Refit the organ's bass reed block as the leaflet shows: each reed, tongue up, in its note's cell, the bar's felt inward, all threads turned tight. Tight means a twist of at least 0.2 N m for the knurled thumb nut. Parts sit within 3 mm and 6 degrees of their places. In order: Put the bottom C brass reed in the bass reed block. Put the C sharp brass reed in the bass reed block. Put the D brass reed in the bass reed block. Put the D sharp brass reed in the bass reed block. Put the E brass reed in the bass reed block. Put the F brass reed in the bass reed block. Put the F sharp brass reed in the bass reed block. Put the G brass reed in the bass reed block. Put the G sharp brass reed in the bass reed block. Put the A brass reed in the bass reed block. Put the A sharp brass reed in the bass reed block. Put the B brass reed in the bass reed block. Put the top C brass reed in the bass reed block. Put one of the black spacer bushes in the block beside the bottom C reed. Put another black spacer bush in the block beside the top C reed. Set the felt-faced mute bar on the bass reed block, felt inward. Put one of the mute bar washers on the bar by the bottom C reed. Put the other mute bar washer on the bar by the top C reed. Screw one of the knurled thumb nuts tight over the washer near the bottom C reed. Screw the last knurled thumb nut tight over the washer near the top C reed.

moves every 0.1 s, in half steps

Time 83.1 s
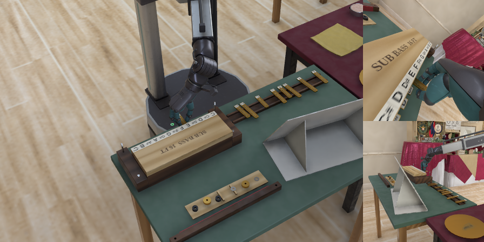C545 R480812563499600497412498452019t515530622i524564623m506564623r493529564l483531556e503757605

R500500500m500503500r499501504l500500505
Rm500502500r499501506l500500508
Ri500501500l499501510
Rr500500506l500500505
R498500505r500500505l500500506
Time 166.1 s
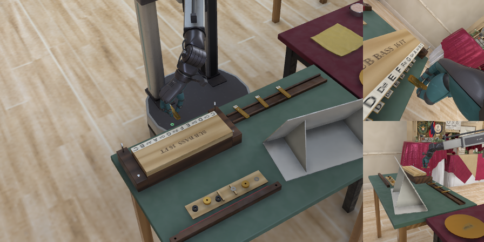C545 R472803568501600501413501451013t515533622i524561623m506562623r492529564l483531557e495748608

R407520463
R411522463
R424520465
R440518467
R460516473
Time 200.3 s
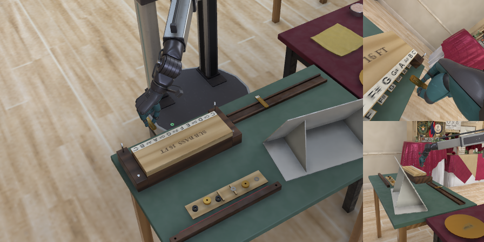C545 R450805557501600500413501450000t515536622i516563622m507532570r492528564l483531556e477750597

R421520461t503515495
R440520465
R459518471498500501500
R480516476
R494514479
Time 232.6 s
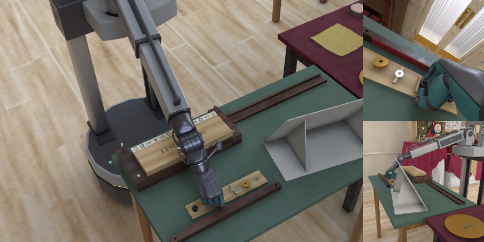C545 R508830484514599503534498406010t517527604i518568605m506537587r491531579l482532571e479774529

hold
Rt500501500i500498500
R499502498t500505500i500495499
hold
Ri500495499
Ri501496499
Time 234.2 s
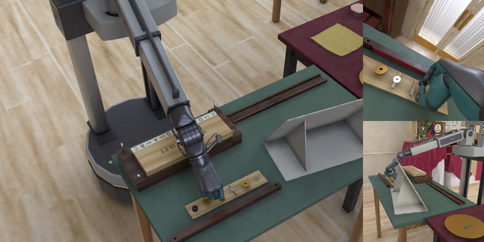C545 R508820484513599503534498406000t518533604i518562604m506533578r491529571l483530561e479766530

R499454526500508500500m501499496r500499496l501500497
R500452540500518500500m500499496r500499496
R500448558500528500500
R502448568501534502500m500500497r500500496l500501499
R501450575501536502500
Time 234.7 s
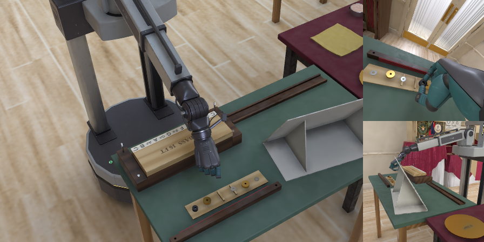C545 R508807499514599500512498401000t518533604i518562604m507532573r492528567l483530558e483754545

R501452577500536500500
R502458578500536500500m500501498r500500497l500501500
R503462580501536502500
R503466582503536501500
R502470583503536501500
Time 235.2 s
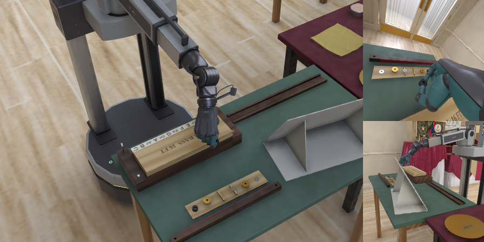C545 R509796521514599495478498402000t518533604i518562604m507533570r492528565l483531557e490744569

R502476585501536502500
R503480587501536502500
R504482588503536501500
R504484588503536501500
R503486587501536502500
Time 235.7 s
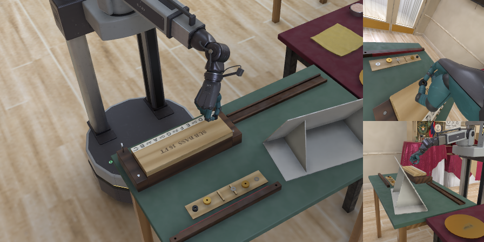C545 R509790545511599491447498415000t518533604i518562604m507533570r492528565l483531557e497739591

R503488587501536502500
R504494588503536501500
R504500588503536501500
R504512588503536501500
R503522582503534501500
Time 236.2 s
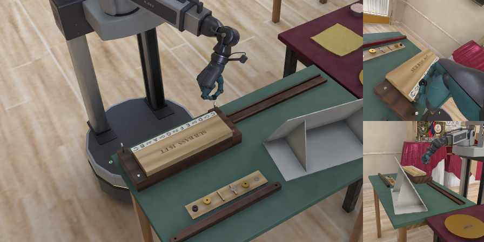C545 R510790569507599487422497438000t518533604i518562604m507533570r492528565l483531557e505738609

R505530569504532500500
R504536556504526500500
R502542538503516501500
R500542522
R499534509
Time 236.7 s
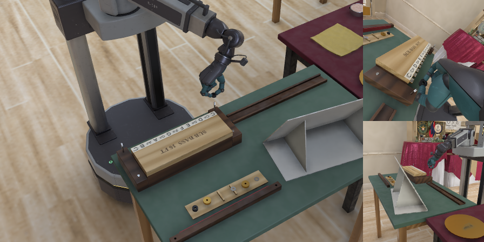C545 R510800581505599487413498451000t518533604i518562604m507533570r492528565l483531557e510745617

R501524502502500499500
R500518500
R499514498
R499508498
R499504498
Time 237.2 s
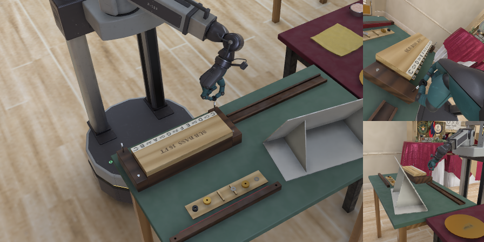C545 R510804581505599487413498451000t518533604i518562604m507533570r492528565l483531557e510749617

hold
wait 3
R499500496t500505496i501494498m500500499r500501498
hold
R499500496
hold
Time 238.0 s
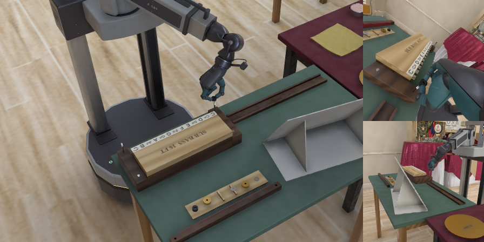C545 R510804581505599487413498451000t518533604i518562605m507533570r492529564l483531557e510749617

hold
R499504498
R501508497
R501510497
R501510497
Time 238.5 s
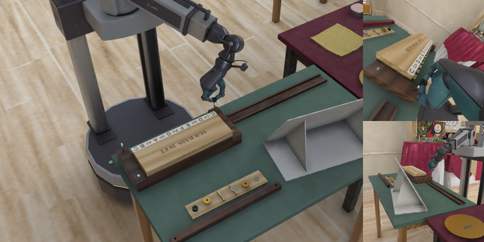C545 R511806581505599487413498451000t518533604i518562605m507533570r492529564l483531557e510750617

R499508498
R499506498
hold
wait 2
R499502498
R497504499
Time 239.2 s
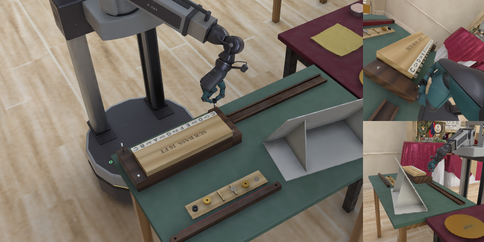C545 R511807581505599487413498451000t518533604i518562605m507533570r492529564l483531557e510752617

R497504499
R499506498
R499508498
R499508498
R499510498
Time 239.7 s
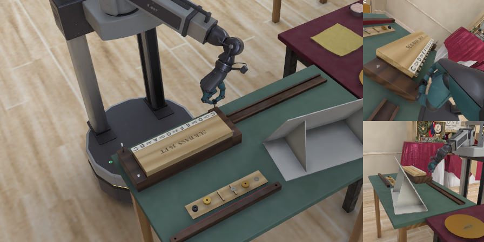C545 R511809581505599487413498451000t518533604i518562605m507533570r492529564l483531557e510753617

R499512498
R499512498
R499510498
R499510498t499505497i501492496
R499512496
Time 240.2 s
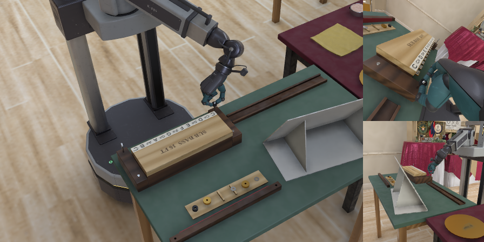C545 R511812581505599487413498451000t518533604i518562605m507533570r492529564l483531557e511756617

R499512496
R497510499
R497510499
R499512498
R499512498
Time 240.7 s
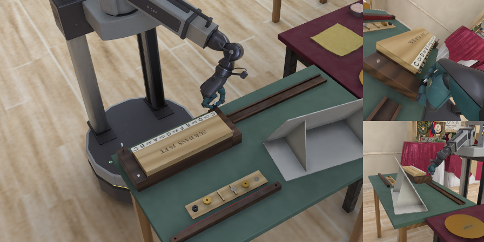C545 R511815581505599487413498451000t517533604i518562605m507533570r492529564l483531557e511758617

R499512498
R499510498
R499510498
R499510498
R497510499
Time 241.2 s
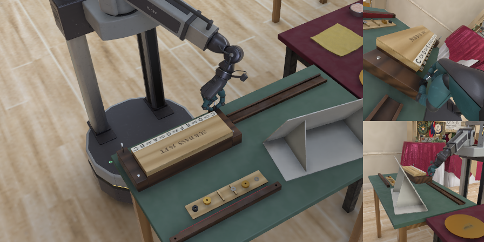C545 R511818581505599487413498451000t517533604i518562605m507533570r492529564l483531557e511761617

R497508499
hold
hold
Rt500504498i501495497
Rt500501499i500498499r500500499l501500500
Rt500499500i500501500r500500501l501500500
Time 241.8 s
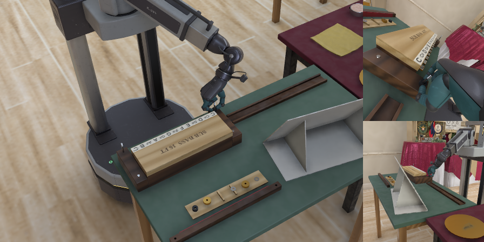C545 R511819581505599487413498451000t517533604i518562605m507533570r492529564l483531557e511762617

Rr499500500l500500501
Rt500499500i500501500r500500499l500500501
Rt500498500r500500499
Rt500496500i500503500
Rt499492501i499507500m500500505r500500503l500500504
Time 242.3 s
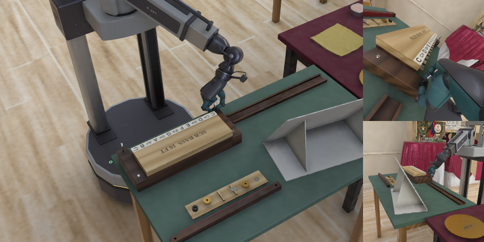C545 R511819581505599487413498451003t518530604i518565605m507533570r492529564l483531557e511762617

Rt499492501m499501510r499501507
Rt499493501i499504500m499501511r499501505l500500509
Ri500501500m499503510l500499507
Rt500498500m500501504r500501503l500501507
Rm500501503r500501503l500501506
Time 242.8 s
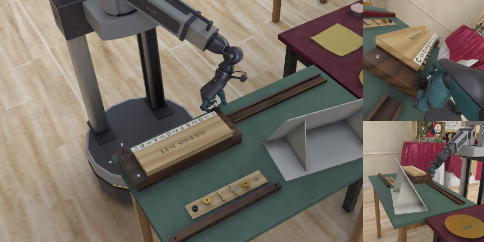C545 R511819581505599487413498451015t517522604i517571605m506535583r491530572l482531565e511762617

Rm500501503r500501503l500502505
Rt500500499r500501503l501501502
R499500498i500498500m500502503r500500503l501501502
R500492496t501504500i500497500
R500480496t500502500i500498499m500501501
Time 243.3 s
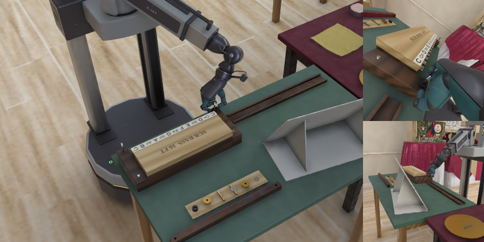C545 R511818581505599487413498451015t517523604i517569605m506536586r492531578l482532570e511761617

R499466498t500505499i500495498m500499497r500499497l501500498
R499452498t500501500i500499500m500500501r499500500l500500501
R499442498i500499500m500500501l500500501
R499440496t501500500i500502501r500501501
R497450493t500501500
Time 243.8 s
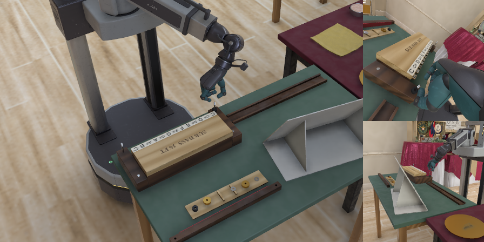C545 R511803581505599487413498451010t518526604i518568605m506536587r491531578l481532570e510750617

R496460484
R492468469500498500500
R489474453500492500500
R483480434500486500500
R480486418500484500500
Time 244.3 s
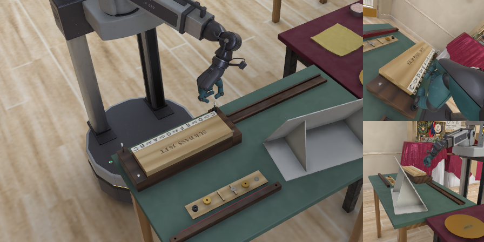C545 R508796569506599488417498445010t517527604i518568605m506536587r492532578l482532570e507743610

R475496407500482500500
R474506399499478498500
R474514397497478499500
R474520399497478499500
R477524400497478499500
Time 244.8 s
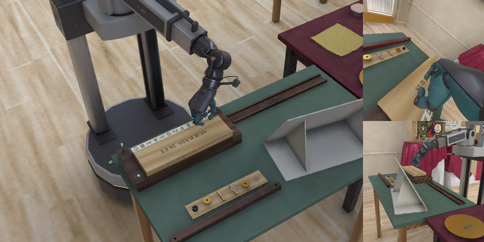C545 R501799542509599490429499430010t517527604i518568605m506536587r492532578l482532570e499744590

R477526400498478501500
R475528400500478500500
R475528400499478498500
R477528400497478499500
R477528400497478499500
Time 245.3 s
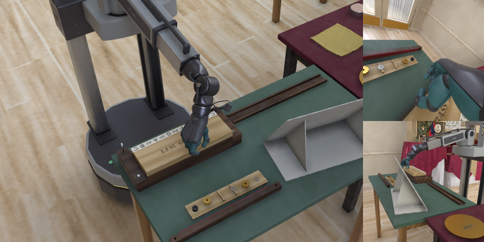C545 R495806515510599492445499416010t517527604i518568605m506536587r492532578l482532570e490751567

R475528400497478499500
R475528400497478499500
R477530400499478498500
R478530402499480498500
R479532410497482499500
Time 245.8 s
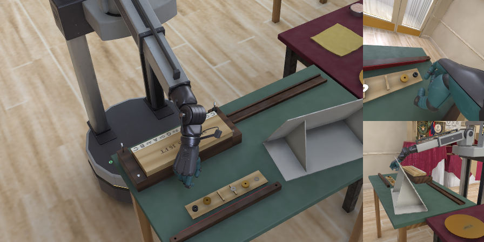C545 R489813489512599494463499407010t517527604i518568605m506536587r492532578l482532570e481758543

R480534420498482501500
R484532435500488500500
R489530455499494498500
R495528474
R497526486
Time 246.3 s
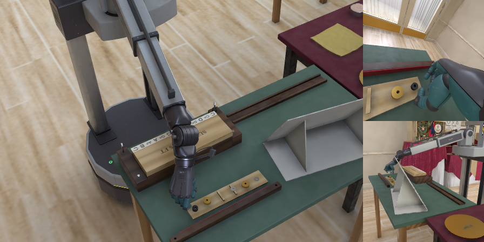C545 R486821476513599495470499405010t517527604i518568605m506536587r492532578l482532570e476765529

R498522494
R499518498
R500510500
R500504500
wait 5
R500500500
hold
hold
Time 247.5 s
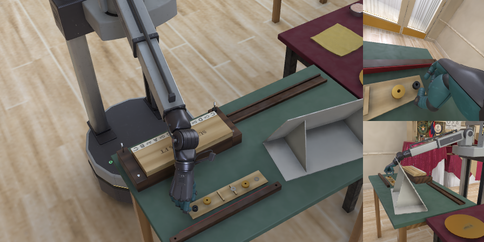C545 R486825476513599494470499405010t517527604i518568605m506536587r492532578l482532570e476769528

R508506499
R517514500
R515518499
R508518499
R504514499
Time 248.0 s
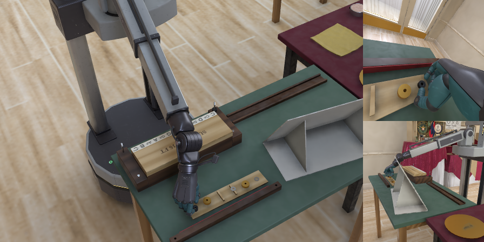C545 R488828475513599494470499405010t517527604i518568605m506536587r492532578l482532570e478772528

R502512499
R500510500
R500508500
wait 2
Rt500503500i500497500
Rt500505500i500496500
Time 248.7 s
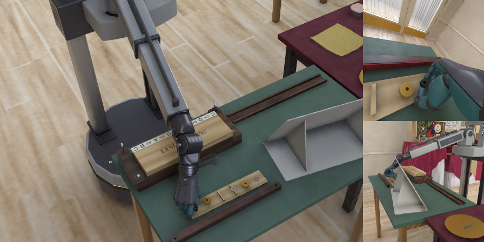C545 R489830476513599494470498405010t517527604i518568605m506536587r492532578l482532570e478774528

Ri500496500
Ri500496499
Ri500495499
Rt500498500i500499500
Rt500500499i500498499m500500498r500499498l501500499
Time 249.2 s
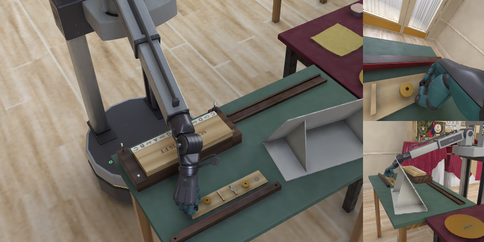C545 R489830476513599494470499405004t517531603i518563605m506536587r492532578l482532570e478774528

Rt501503498i501496498m500498496r500499496l502499496
R500498500t501505498i501495498m500498496
R499488498t501506498i501494497m500498496r500499496l502499496
R499476498t500505499i501494498m500498496r500499496l502499496
R500464500t500503499i501497499m500499496r500499496l501499496
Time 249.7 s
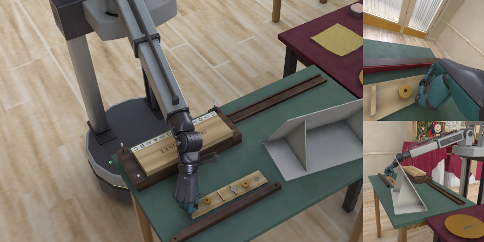C545 R489827475513599494470499405001t518532604i518562604m507533581r492530573l484530564e478772528

R498460501500502500500t499502499i500498499m500499496r500499496
R494460502500504500500m500499496r500499496l500501499
R486460508500508500500i500497499m500500497r500499496
R473458519500510500500t500501499r500500497l500501500
R456456530500514500500
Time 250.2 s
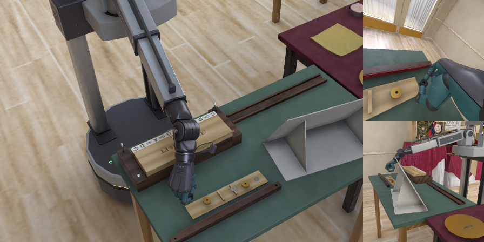C545 R484815479513599493464498407001t518532604i518564605m507533576r492529569l483531561e477762531

R440454540500518500500
R430454548501520502500t500502499i501495498
R426458552501520502500m500500499r500500497l501500500
R429462549501520502500t500503498i501494497m500500497r500500496l501500498
R437468543503518501500t500504498i501494497m500500496l501500497
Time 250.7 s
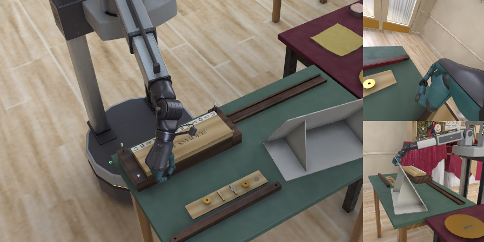C545 R466803492511599491447498415001t518532604i518563605m507533574r492529567l483531560e465751544

R451478536502514499500t500505497i501493497m500500496r500500496
R468488523500510500500r499500496
R482494513i501495498l500500499
R493498505501502502500t500502499i501497499
Rm500500502r500501500l501500502
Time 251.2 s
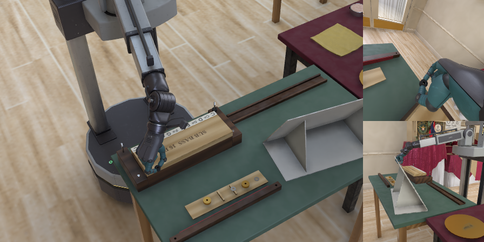C545 R459801497511599490442498418001t518532604i518563605m507533571r492529564l483531557e460748549

R499500498m500500504r500501502l501500504
R499500498m500500504
Rm500500503r499500502l501500504 B497502500
B490510499
B483519499
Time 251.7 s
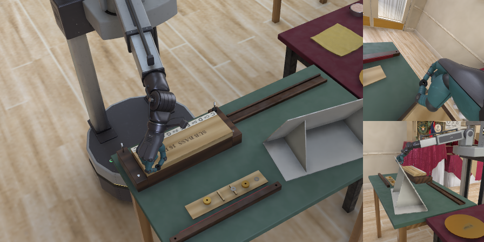C545 R460801500511599491442499419001t518532604i519563605m507533575r492530569l483530561e461748552

B480523499
B482519499
B490510499
hold
hold
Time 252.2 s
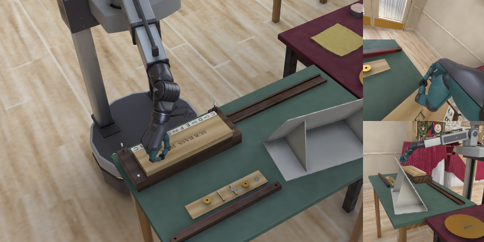C545 R463801509510599490442498419001t518532604i519563605m507533575r492530569l483530561e463748561

hold
hold
hold
hold
R486496508500502500500
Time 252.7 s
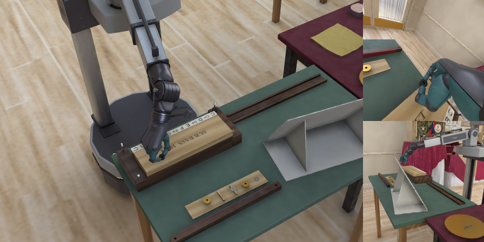C545 R462801509510599490442498419001t518532604i519563605m507533575r492530569l483530561e464748561

R470490518500506500500
R452482531500514500500
R437478543500522500500
R425476550500526500500m500500501r500500499
R419478552501530502500t500503498i500496498m500501500r500500498l501501500
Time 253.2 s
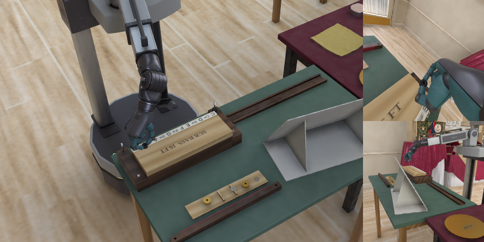C545 R446795519509599488428498430001t518532604i519563605m507533576r492530569l483530561e455743570

R416488555503530501500i500495498m500500498r500500497l501500499
R420500554503530501500t500504497i501494497m500500497r500500496l501500498
R432512545501526502500m500499496r500500496l501500498
R446520533501520502500t500505497i501493496r500500496l501500498
R464526522501514502500m500500497
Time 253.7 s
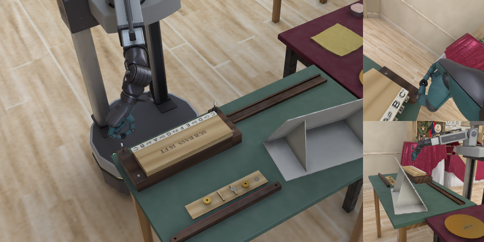C545 R429796531506599487415498448000t518532604i518563605m507532572r492529565l483531558e443743579

R479530512501510502500t500504498i501494498
R489530506t500502499i501497499
R498524501m500500503r499500500l501501502
R500518500m500500504r499500501l501501504
R502514499m500500505r499500502
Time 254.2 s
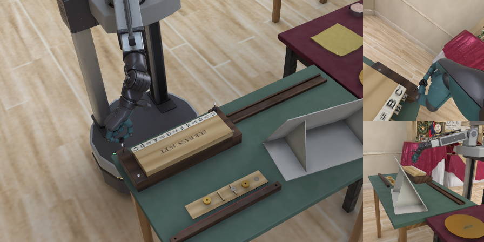C545 R426804533505599487413498451001t518532604i519563605m507533573r492529566l483531559e442749580

R501510497t499502498r500500502
hold
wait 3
Rm500501501l500500502
hold
hold
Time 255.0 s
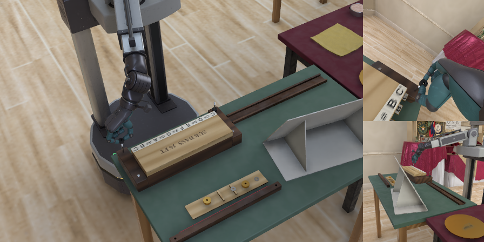C545 R426805533505599487413498451001t518532604i519563605m507534576r492529568l482531561e442750580

hold
R500506500
R498510501
R497510499
R497508499
hold
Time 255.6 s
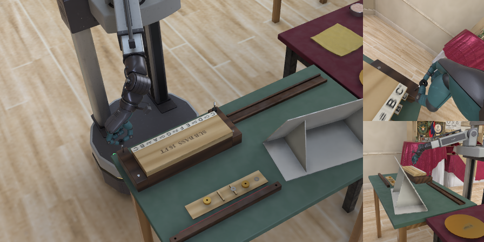C545 R425806533505599487413498451001t518532604i519563605m507534576r492529568l482531561e442751580

hold
hold
R502502499
R502506499
R499508498
R499506498
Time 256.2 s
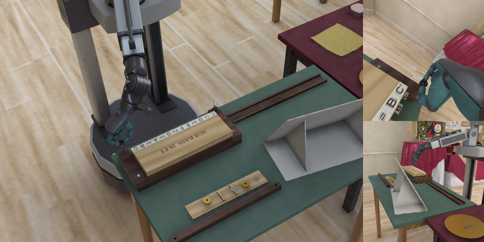C545 R425808533505599487413498451001t518532604i519563605m507534576r492529568l482531561e442752580

R500506500
R502510499
R501512497
R499512498
R500510500
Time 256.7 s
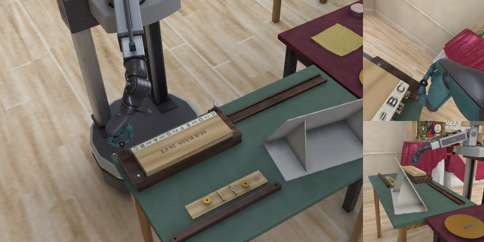C545 R425810533505599487413498451001t518532604i519563605m507534576r492529568l482531561e442755580

R500510500
R500512500
R499512498
R501512497
R501510497
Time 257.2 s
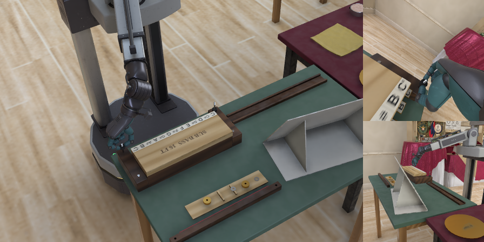C545 R425813533505599487413498451001t518532604i519563605m507534576r492529568l482531561e442757580

R502510499
R500512500
R500512500t500501499i500496498l501500501
R499512498
R501512497
